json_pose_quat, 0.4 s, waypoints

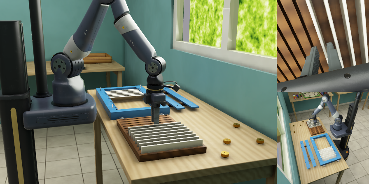R 383 -242 43, 0 0 -100, -1 -100 0, 18. Base. Camera 4 -1312 448, 27 93 -24, 96 -28 0
{"arm": {"position": [0.383, -0.242, 0.043], "rotation": [0.002, -1.000, 0.004, -0.001], "gripper": 0.018}, "base": [0.000, 0.000, 0.000]}

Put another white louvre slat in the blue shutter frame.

{"arm": {"position": [0.383, -0.242, 0.021], "rotation": [0.001, -1.000, 0.004, -0.001]}}
